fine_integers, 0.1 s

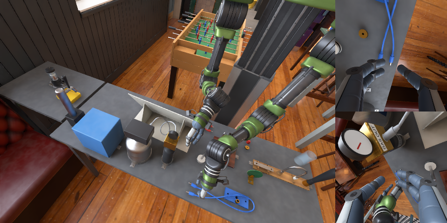R 575 -58 248, 46 5 -89, -88 17 -45, 26, tips 0 -22 146, 12 21 146, -12 21 146. L 668 85 109, 8 1 -100, 92 38 8, 26, tips 0 22 146, 12 -21 146, -12 -21 146. Base. Camera 952 16 862, -56 -33 -76, -60 80 10
57499,-5849,24800,-17620,20728,-3803,2588,0,-2178,14576,1152,2109,14638,-1152,2131,14629,66826,8521,10927,17114,25558,766,2609,0,2218,14580,1152,-2074,14646,-1151,-2128,14636,0,0,0

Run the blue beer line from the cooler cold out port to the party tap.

58210,-5828,21113,-19456,19392,-4086,2641,0,-2170,14579,1152,2202,14669,-1152,2172,14653,67886,8078,8327,18469,25573,328,2586,0,2226,14606,1151,-2057,14647,-1152,-2116,14641,3,1,1
